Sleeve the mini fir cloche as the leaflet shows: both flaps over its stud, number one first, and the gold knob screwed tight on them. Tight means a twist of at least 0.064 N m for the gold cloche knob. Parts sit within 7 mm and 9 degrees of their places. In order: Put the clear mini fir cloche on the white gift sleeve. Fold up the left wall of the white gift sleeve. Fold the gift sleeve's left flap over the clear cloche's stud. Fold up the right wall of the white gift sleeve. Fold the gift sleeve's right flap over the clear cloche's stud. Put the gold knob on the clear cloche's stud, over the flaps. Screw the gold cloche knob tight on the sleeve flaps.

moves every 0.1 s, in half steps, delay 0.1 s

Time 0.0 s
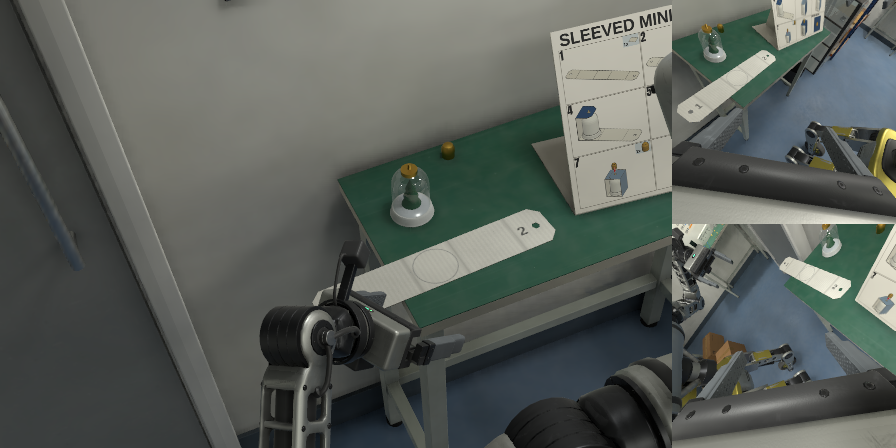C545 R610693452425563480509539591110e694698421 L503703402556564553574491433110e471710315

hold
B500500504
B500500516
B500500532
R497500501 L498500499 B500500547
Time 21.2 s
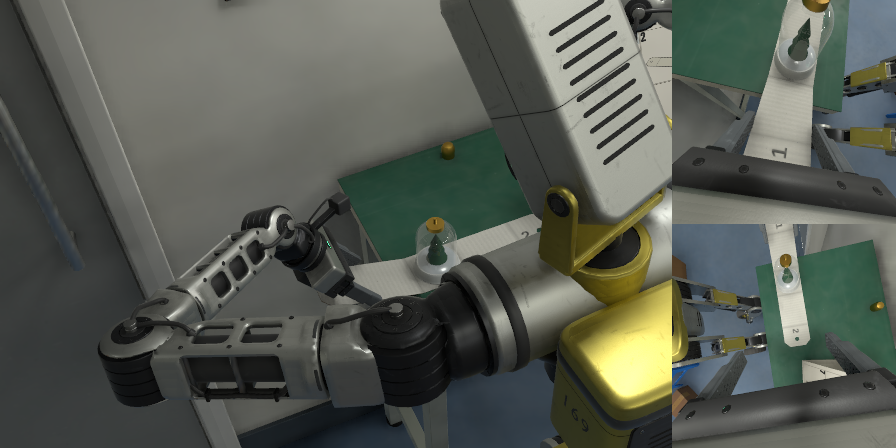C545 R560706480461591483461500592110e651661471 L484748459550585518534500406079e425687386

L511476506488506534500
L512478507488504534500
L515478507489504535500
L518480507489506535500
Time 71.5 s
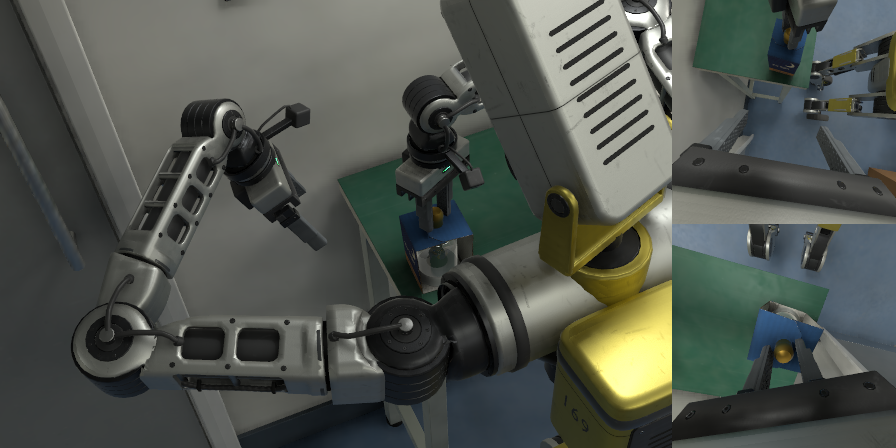C545 R512728468500600500449500414032e581662488 L469703450540591513530500405096e424673377

R500502500500480500500e500498500
R500504500500564500500
R500506500500604500500
R500508500500612500500
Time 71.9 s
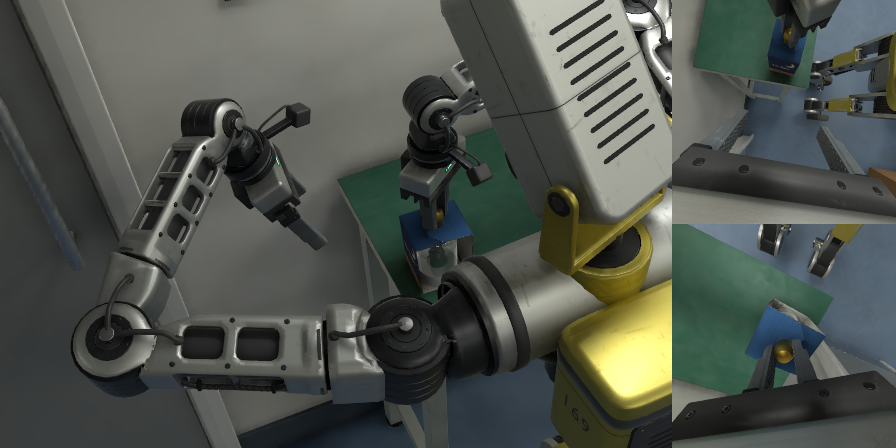C545 R512728468500600500430500429024e581661488 L469703450540591513530500405096e424673377

R500508500500612500500e497484495
R500508500500612500500e494480492
R500508500500612500500e498482493
R502508501500612500500e498484493
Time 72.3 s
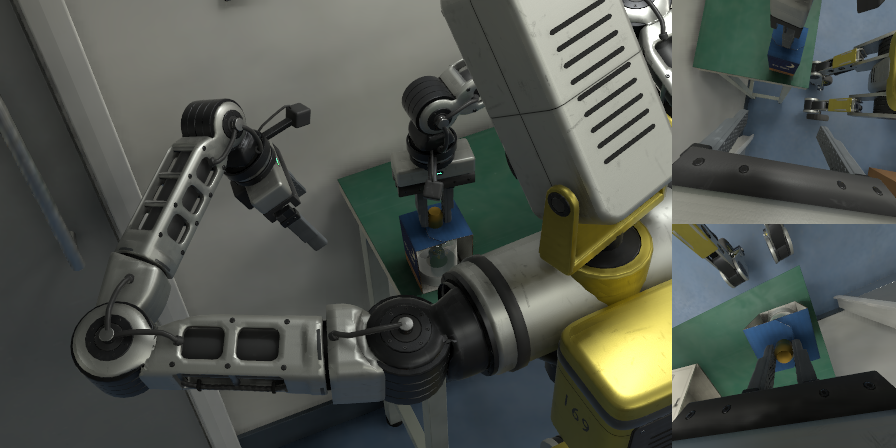C545 R512728468500600501400500503024e580657486 L469703449540591513530500405096e424673377

R502508501500612500500e498484493
R500508500500612500500e496480492
R502508501500614500500
R502508501500614500500
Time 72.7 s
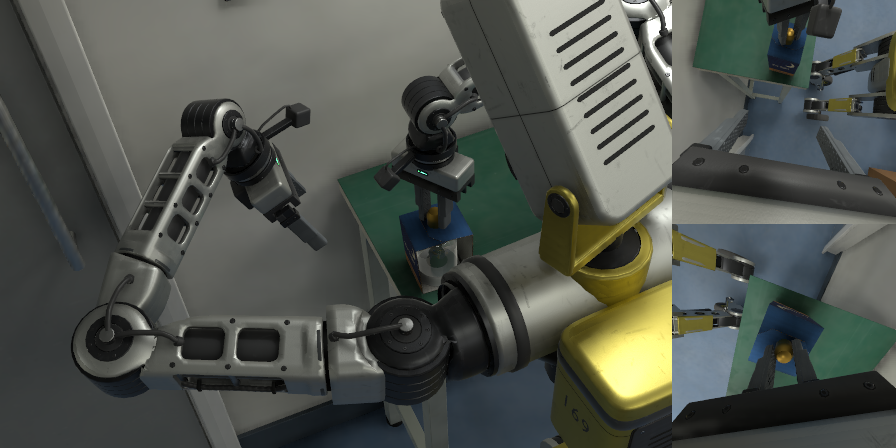C545 R512728468500600500435500576024e579652484 L469703450540591513530500405096e424673377

R503508500500612500500
R503508500500596500515
R503506500500520500508
R500498500500438500500e502508504
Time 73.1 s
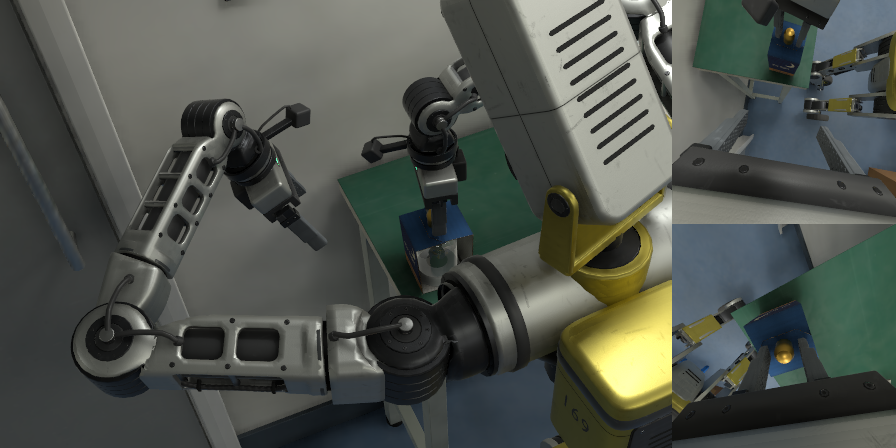C545 R512729468500600500485500599033e579650483 L469703450540591513530500405096e424673377

R500494500500396500500
R497496500500388500500
R500498500500388500500
R500500500500390500500e504518508
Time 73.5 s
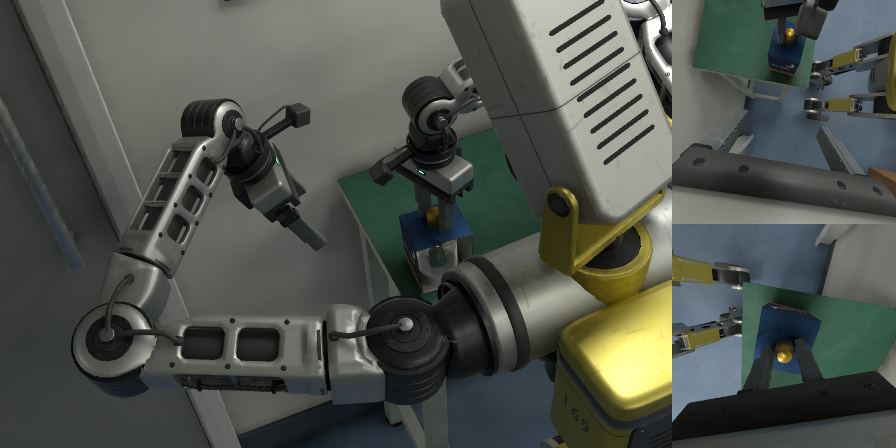C545 R512728468500600500419500558032e580655485 L469703450540591513530500405096e424673377

R500500500500390500500
R500500500500388500500
R500500500500388500500
R500500500500388500500e503514505
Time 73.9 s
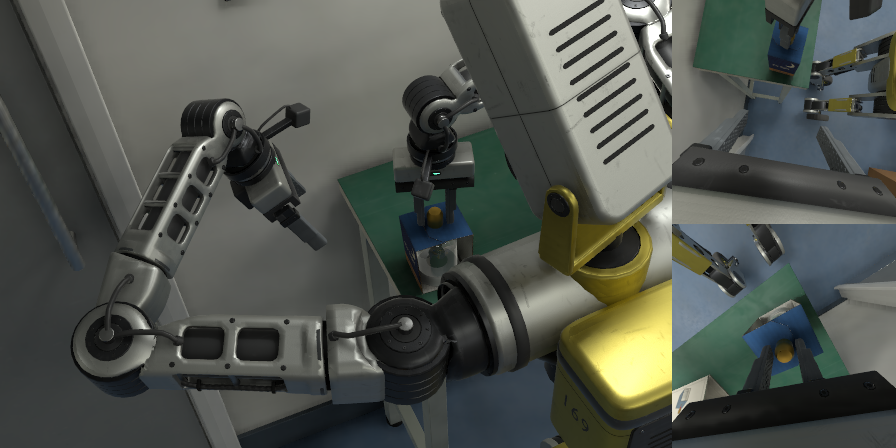C545 R512728468500600500402500479032e581659487 L469703450540591513530500405096e424673377

R499500502500390500500
R500500500500390500500
R500502500500388500500
R500502500501402498486
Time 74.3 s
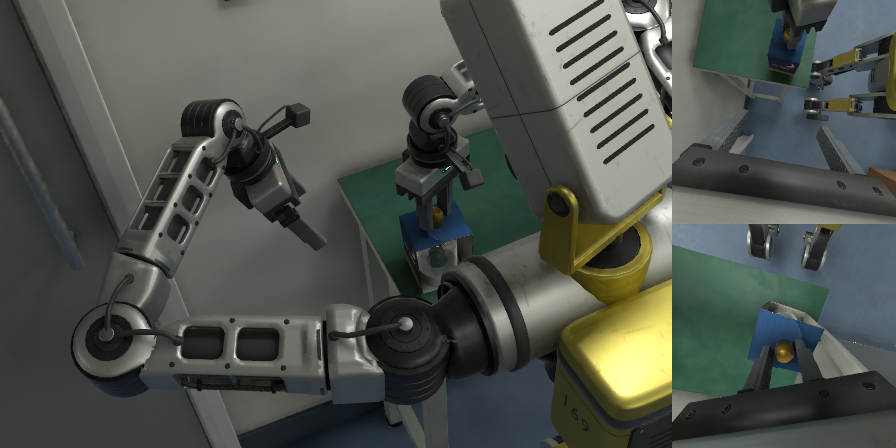C545 R512728468499600500449500414032e581663488 L469703450540591513530500405096e424673377

R500502500501480498500e494498498
R500504500500564500500
R500504500500604500500
R500506500500612500500
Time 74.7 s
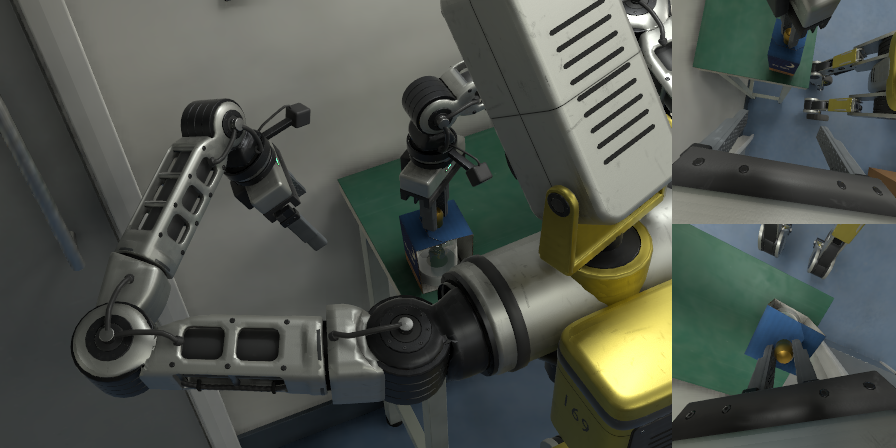C545 R512728468500600500430500428024e581662488 L469703450540591513530500405096e424673377

R500506500500614500500e497484495
R500506500500614500500
R500506500500612500500
R500506500500612500500e496480492
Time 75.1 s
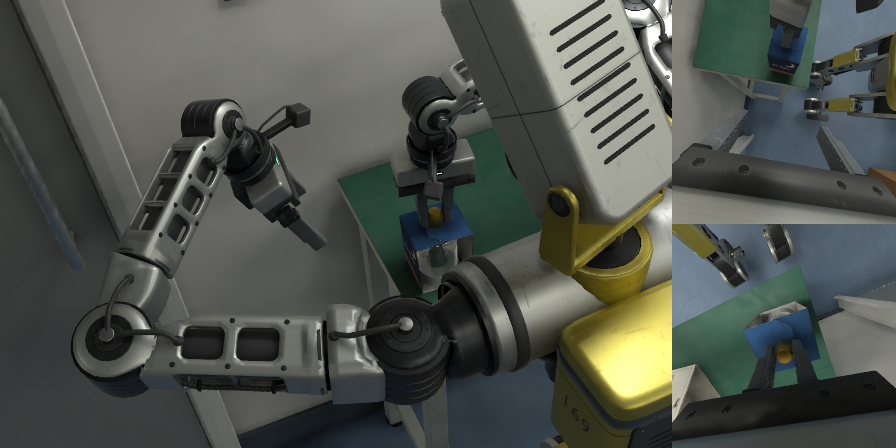C545 R512728468500600500400500503024e580658487 L469703450540591513530500405096e424673377

R500506500500612500500
R500506500500614500500
R500506500500614500500
R501506498500612500500e495478491
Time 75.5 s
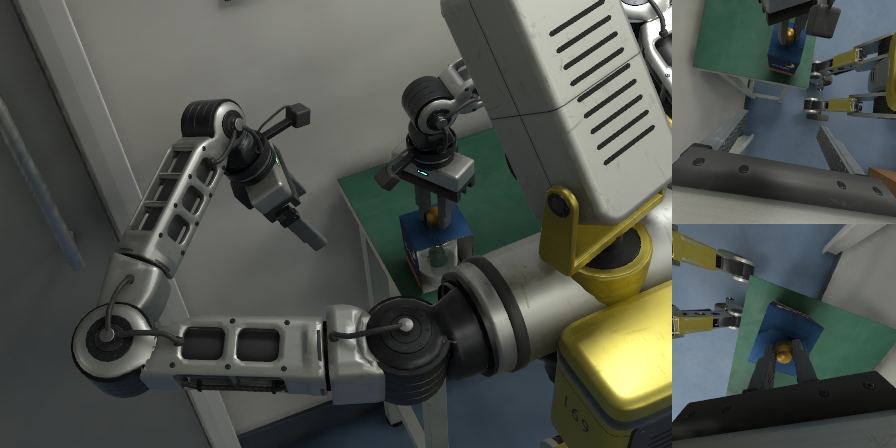C545 R512728468500600500435500576024e579654485 L469703450540591513530500405096e424673377

R501506498500612500500
R501506498500606500515
R501506498500568500508
hold
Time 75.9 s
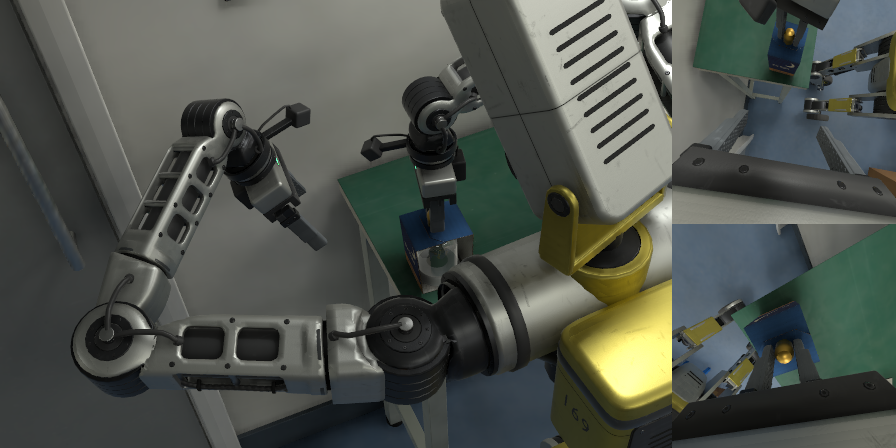C545 R512729468500600500499500600032e578650483 L469703450540591513530500405096e424673377

hold
hold
hold
R499498502500454500500
R500496500500408500500e505512507
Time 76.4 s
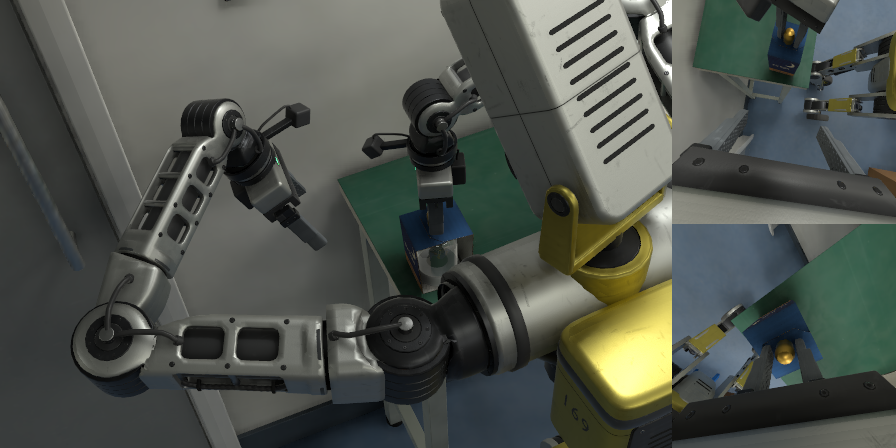C545 R512729468500600500488500599032e579651483 L469703450540591513530500405096e424673377

R502496501500390500500
R500498500500390500500
R500498500500388500500
R500500500500388500500
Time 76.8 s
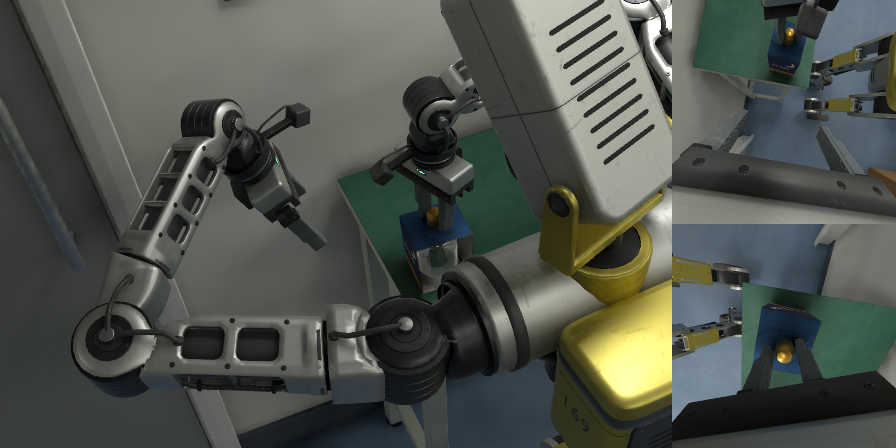C545 R512728468500600500419499558032e580655486 L469703450540591513530500405096e424673377

R500500500500388500500e501516506
R500500500501390498500
R500500500501390498500
R500502500498388499500
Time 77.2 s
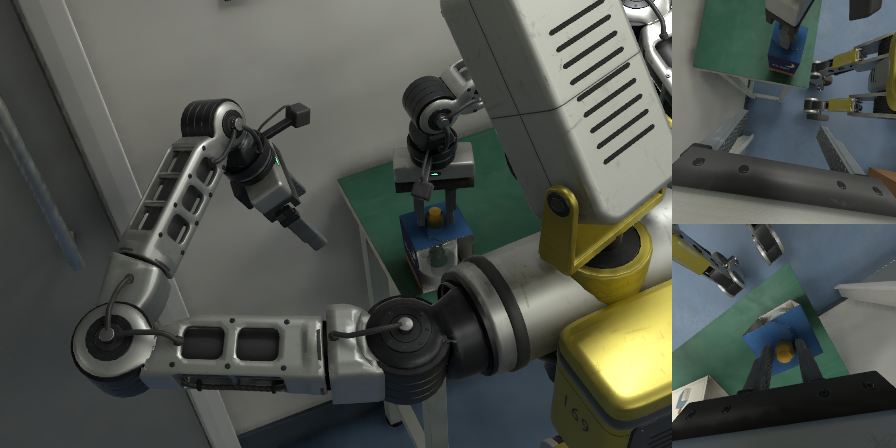C545 R512728468500600501405500470032e580659487 L469703450540591513530500405096e424673377

R500500500498388499500
R500500500500388500500e502512504
R500500500500388500500
R500500500500404500486
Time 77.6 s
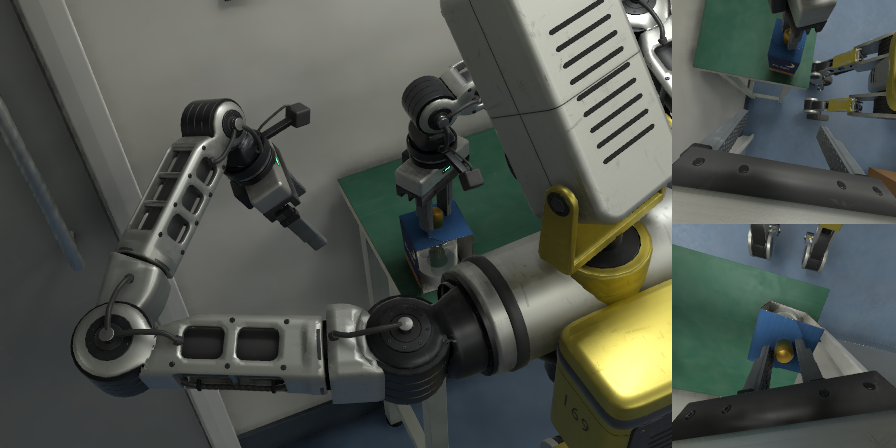C545 R512728468500600500449500414032e581662488 L469703450540591513530500405096e424673377

R500502500500482500500
R500504500500564500500
R500506500500604500500e497484495
R500508500500612500500
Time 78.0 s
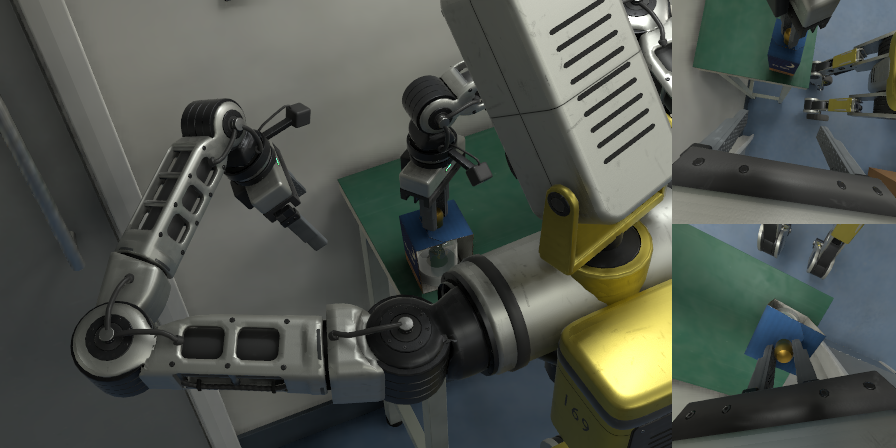C545 R512728468500600500430500428024e581662488 L469703450540591513530500405096e424673377

R500508500500612500500
R500508500500614500500
R500508500500614500500
R500508500500612500500e494480492
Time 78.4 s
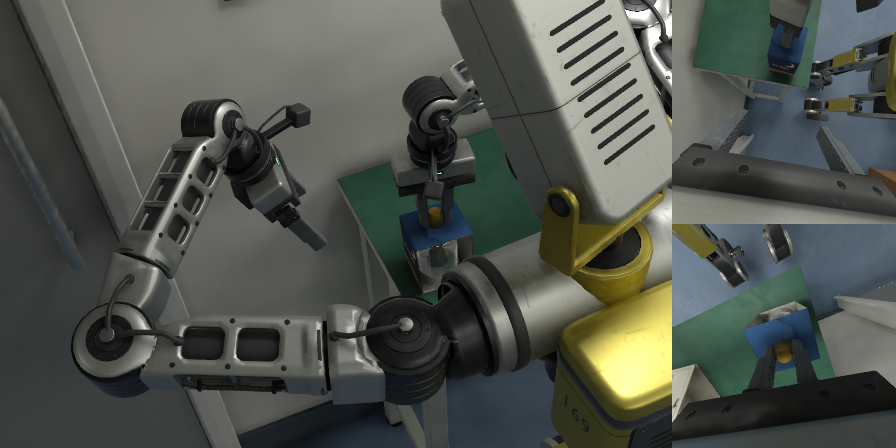C545 R512728468500600500400500504024e580659487 L469703450540591513530500405096e424673377

R500508500500612500500e496478492
R501508498500614500500e496480492
R501508498500614500500e494484492
R500508500498612499500e495480491
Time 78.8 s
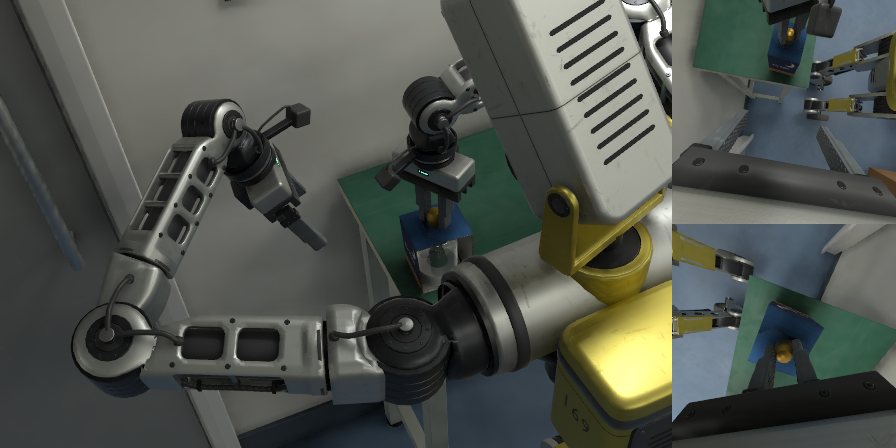C545 R512728468500600501435499576024e580654485 L469703450540591513530500405096e424673377

R500508500498612499500
R501508498500598500514
R501506498500522500508
R500500500500438500500
